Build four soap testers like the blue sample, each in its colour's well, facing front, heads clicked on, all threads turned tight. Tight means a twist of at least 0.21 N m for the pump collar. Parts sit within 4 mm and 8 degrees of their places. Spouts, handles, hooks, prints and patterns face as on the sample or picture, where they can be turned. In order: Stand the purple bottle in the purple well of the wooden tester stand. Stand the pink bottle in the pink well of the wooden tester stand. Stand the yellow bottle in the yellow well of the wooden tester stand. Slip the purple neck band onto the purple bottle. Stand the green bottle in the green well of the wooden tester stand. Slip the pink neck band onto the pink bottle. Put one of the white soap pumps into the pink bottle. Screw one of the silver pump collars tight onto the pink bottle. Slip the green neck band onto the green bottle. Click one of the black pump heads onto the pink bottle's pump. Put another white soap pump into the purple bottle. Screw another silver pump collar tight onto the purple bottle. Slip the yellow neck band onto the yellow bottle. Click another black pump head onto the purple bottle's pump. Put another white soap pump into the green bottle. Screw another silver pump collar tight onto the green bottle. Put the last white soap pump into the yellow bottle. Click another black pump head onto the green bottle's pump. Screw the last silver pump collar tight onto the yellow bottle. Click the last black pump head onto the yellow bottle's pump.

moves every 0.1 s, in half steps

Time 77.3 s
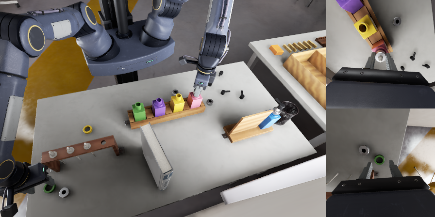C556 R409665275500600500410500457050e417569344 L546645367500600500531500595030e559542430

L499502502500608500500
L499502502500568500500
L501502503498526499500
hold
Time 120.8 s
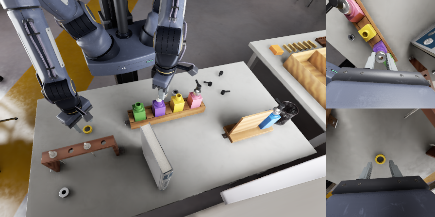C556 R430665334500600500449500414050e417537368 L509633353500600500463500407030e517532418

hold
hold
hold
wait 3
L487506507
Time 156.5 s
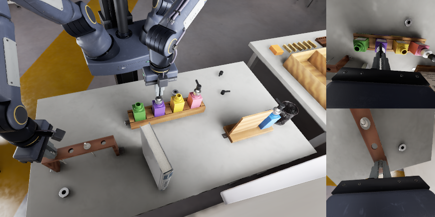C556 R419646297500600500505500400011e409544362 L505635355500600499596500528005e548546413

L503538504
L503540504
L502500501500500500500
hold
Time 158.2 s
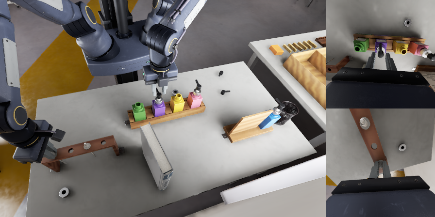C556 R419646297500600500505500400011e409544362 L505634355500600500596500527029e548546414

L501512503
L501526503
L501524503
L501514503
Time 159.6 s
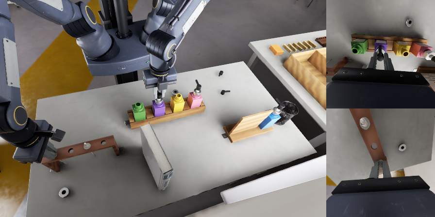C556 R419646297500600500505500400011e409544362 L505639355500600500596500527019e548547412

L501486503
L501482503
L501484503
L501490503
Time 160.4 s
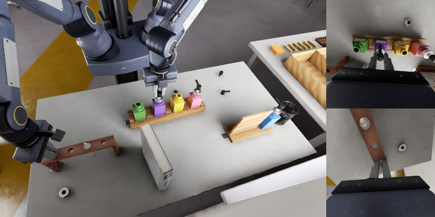C556 R419646297500600500505500400011e409544362 L505637355500600500596500527019e548546413

L501514503
L501508503
L501504503
L501504503500500500514
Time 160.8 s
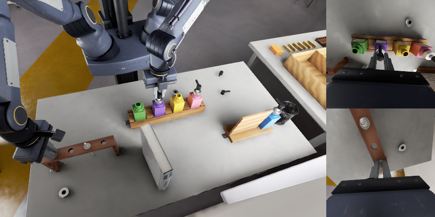C556 R419646297500600500505500400011e409544362 L505639355500600500596500527019e548547412

hold
hold
hold
hold
hold
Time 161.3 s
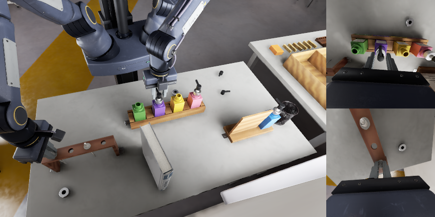C556 R419646297500600500505500400011e409544362 L505639355500600500596500527033e548547412

R501482503 L501476503499498502500
R501460503 L504456506499490502500
R501426503 L517448524500460500500
R501400503 L531452545500426500500
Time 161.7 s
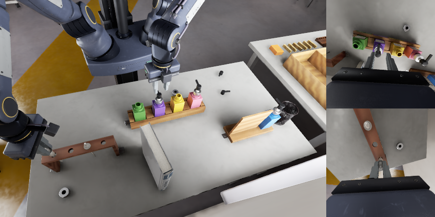C556 R419635297500600500505500400011e408541365 L507630358500600500588500547033e548543417

R501388503 L540468558500406500500
R505388507 L543486560502400501500
R532408525 L542496559502398501500
R563436548 L541498557500398500500
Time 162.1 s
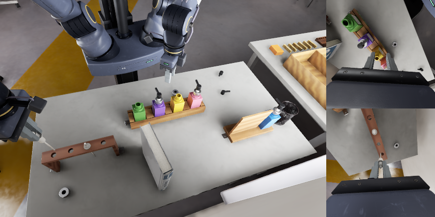C556 R424613300500600500505500400011e408534374 L516628371500600500531500595033e548534432

R586464564 L539500556500398500500
R595482573 L538502558500398500500
R602494577 L542504559502396501500
R601500576 L542504559502402501500
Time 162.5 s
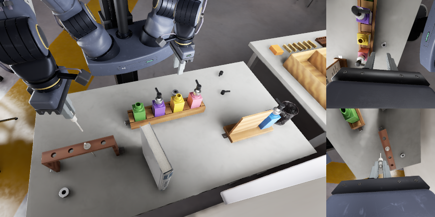C556 R445610316500600500505500400011e410528382 L525628383499600500456500590033e545528445

R602502577 L537508555501418498500
R599500575 L529510544500442500500
R599500575 L519508528500464500500
R601502576 L510508516500482500500
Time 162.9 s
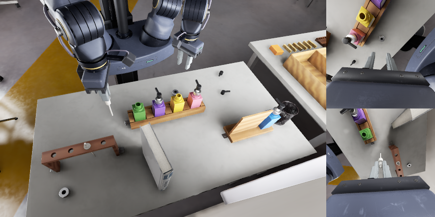C556 R467610332500600500505500400011e415526386 L530630391500600499424500565033e544525453

R601504576 L504504506501492498500
R593504572 L501500503
R578506562
R556508544
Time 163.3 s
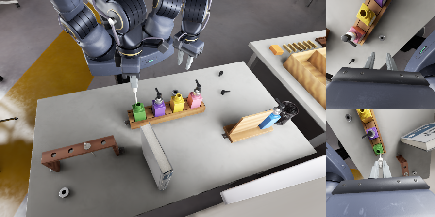C556 R484612345499600500505500400011e423526386 L531631391500600500423500564033e544525453

R534508526
R514506512
R504504506
hold
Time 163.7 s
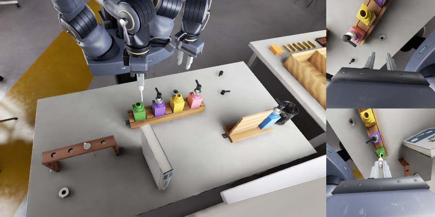C556 R489613349500600500505500400011e426526386 L531631391500600500423500564033e544525453

hold
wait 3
R497500501 L497500501
R496500500
hold
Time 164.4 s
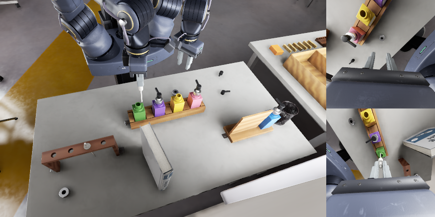C556 R488613348500600500505500400011e425526386 L531631391500600500423500564033e544525453

hold
R499498502
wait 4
R486502502
R473508500
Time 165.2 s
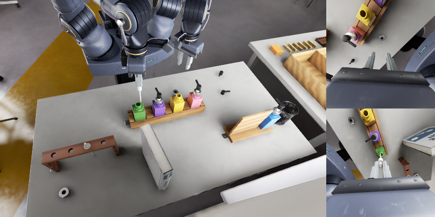C556 R487614348500600500505500400011e425526386 L531631391500600500423500564033e544525453

R478512500
R488516501
R497524501
R499534502
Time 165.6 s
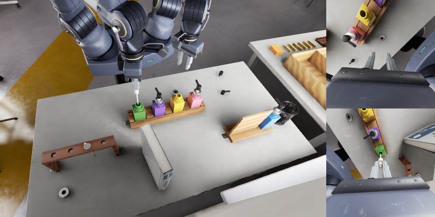C556 R485619348500600500505500400011e424526385 L531631391500600500423500564033e544525453

R499552502
R499564502
R499566502
R499564502
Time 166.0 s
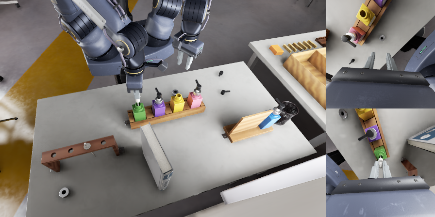C556 R485632348500600500505500400011e428528381 L531631391500600500423500564033e544525453

R499550502
R499536502
R499526502
R499522502
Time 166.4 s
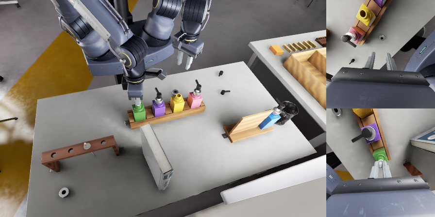C556 R485641348500600500505500400011e432531378 L531631391500600500423500564033e544525453

R499516502
R499510502
R499506502
R497504501500500500513
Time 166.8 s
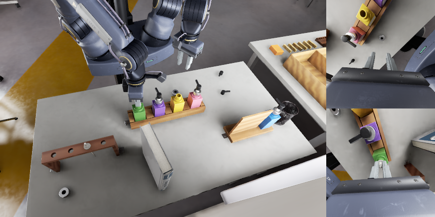C556 R485643348500600500505500400011e433532376 L531631391500600500423500564033e544525453

hold
hold
hold
hold
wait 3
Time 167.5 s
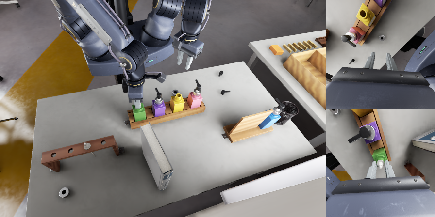C556 R484643348500600500505500400024e433532376 L531631391500600500423500564033e544525453

R499470502498500499504 L496514500500500500513
R495444497 L491534495500498500500
R473446473500500500500 L484564492500492500500
R448462444 L481588488500486500500
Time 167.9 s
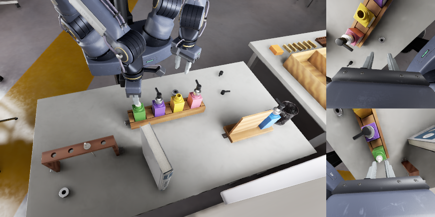C556 R482635346500600499505499400024e428530379 L529639390500600500421500562045e545527445

R427480423 L485602490500484500500
R415490412 L488604496500484500500
R415500412 L492580498500490500500
R413504411 L497556501500494500500
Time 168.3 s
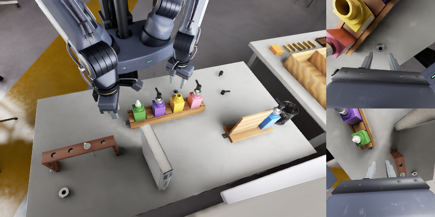C556 R465632327500600500505500400028e420531376 L526660388500600501415499553046e544535426

R415508412 L499530502498496499500
R418508414 L499516502
R433510432 L499506502
R451510450
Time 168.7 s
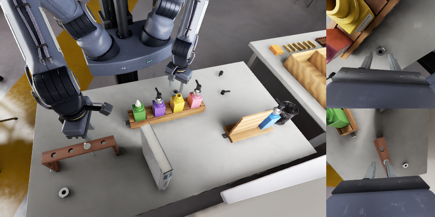C556 R449634310500600500505500400028e416537369 L526665388500600500414500552046e543537421

R475508474
R488508489
R496504498
hold
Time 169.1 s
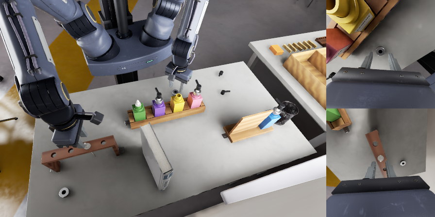C556 R444636305500600500505500400028e415539366 L526665388500600500415500552046e543537421

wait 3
R501498503
R503498504
hold
hold
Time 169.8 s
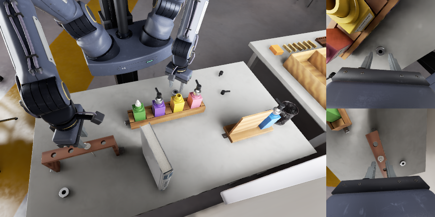C556 R444636305500600500505500400028e415539367 L526665388500600500415500552046e543537421

hold
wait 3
L499514502
L500528500
L500536500
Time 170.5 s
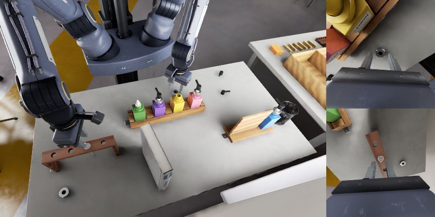C556 R444636305500600500505500400028e415539367 L526669388500600500414500552046e542539419

L501538503
L501528503
L499516502
L500506500
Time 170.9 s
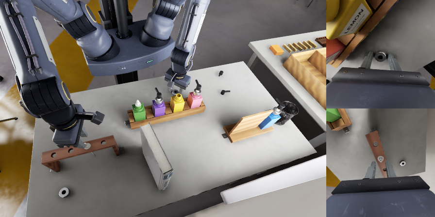C556 R444636305500600500505500400028e415539367 L526674388500600500415500552046e540543413

hold
hold
L501498503500500500479
hold
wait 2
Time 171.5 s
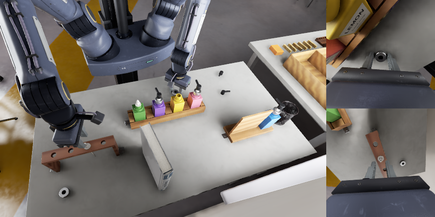C556 R444636305500600500505500400028e415539367 L527674388500600500415500552040e540543413

hold
hold
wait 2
L499492502500498500490
L499478502500496500500
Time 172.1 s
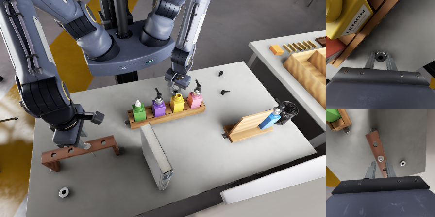C556 R444636305500600500505500400028e415539367 L526673388500600501414500551031e541542413

L497446501500484500500
L496416495500468500500
L487394486500452500500
L476384477500440500500
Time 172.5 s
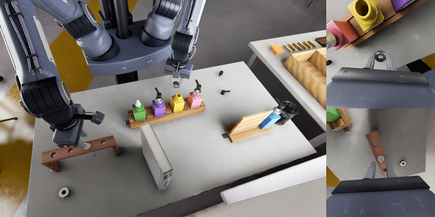C556 R444636305500600500505500400028e415539367 L524654386501600500403500525031e540533426

L463390463500434500500
L452400449500430500500
L439416435500426500500
L429434423500424500500
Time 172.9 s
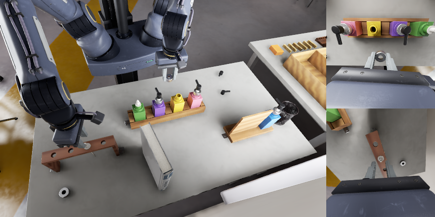C556 R444636305500600500505500400028e415539366 L513634374500600501404501472031e532527433

L422452415500424500500
L417464413497426501500
L417478413497434501500
L422492415498442499500
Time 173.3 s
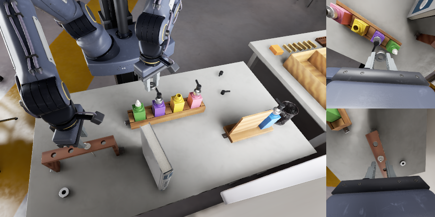C556 R444636305500600500505500400028e415539367 L495627354500600501431501427031e518530422

L439514435500456500500
L464530461497470501500
L484528483497484501500
L496518495498492499500
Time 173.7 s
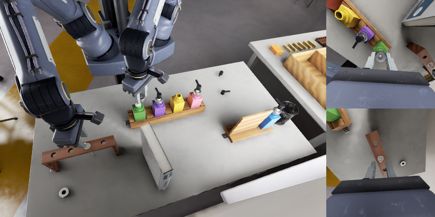C556 R444636305500600500505500400028e415538367 L488632346500600500447501415031e509537412

hold
hold
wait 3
L503498504
L504498505
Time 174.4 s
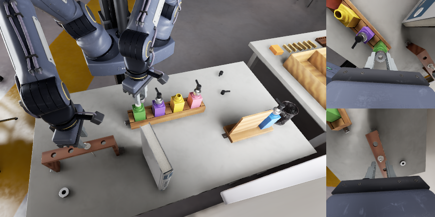C556 R444636305500600500505500400028e415539367 L488633346501600500447500415031e509537412

hold
hold
hold
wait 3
L488506510
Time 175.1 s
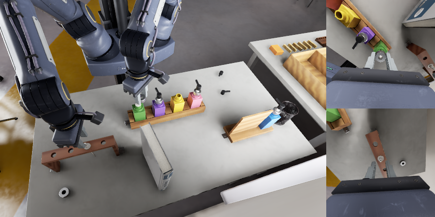C556 R444636305500600500505500400028e415539367 L488633346501600500448500415031e509537412

L478516516499500502500
L481530515e497508487
L491538509
L498532504
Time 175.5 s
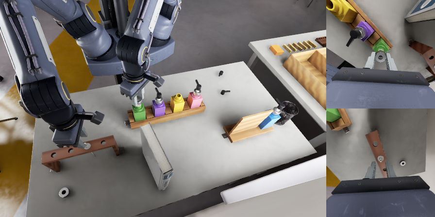C556 R444636305500600500505500400028e415538366 L485640348500600500447500415031e508538410

L498520504
L501508503500496500500
L501504503500490500500
L501504503500482500500
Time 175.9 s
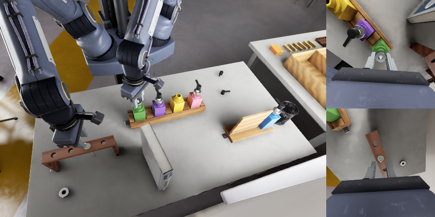C556 R444636305500600500505500400028e415538366 L484642348500600500451500413031e507539409

L501504503500476500500
L501504503500468500500
L501504503500460500500
L501502503500448500500
